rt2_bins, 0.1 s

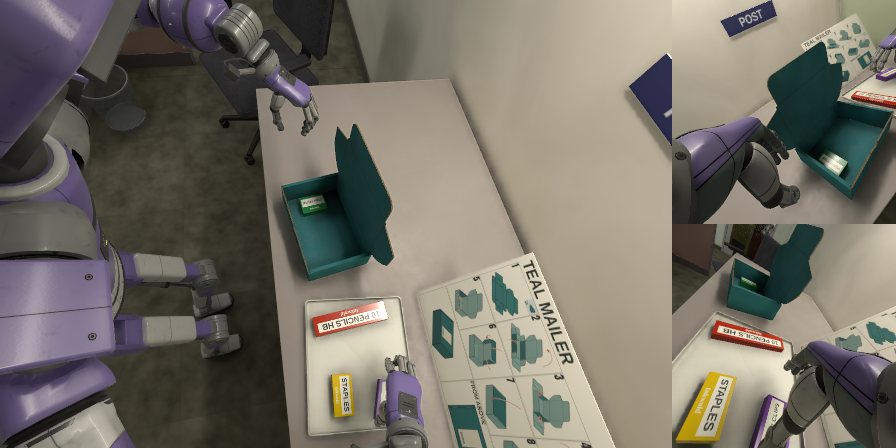R 465 -408 77, 0 0 -100, 59 80 0, 96, tips 15 -12 123, 21 103 125, 4 105 125, -13 106 122. L 449 194 206, -8 -16 -98, -91 42 0, 40, tips 16 -19 124, 21 -74 125, 4 -74 125, -13 -75 122. Base. Camera 318 -316 810, 22 36 -91, 94 -34 9

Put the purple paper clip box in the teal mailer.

0 128 125 127 128 126 132 0 128 128 128 128 128 128 128 128 128 128 128 128 128 128 128 128 128 128 149 128 128 128 128 128 128 128 128 128 128 128 128 128 128 128
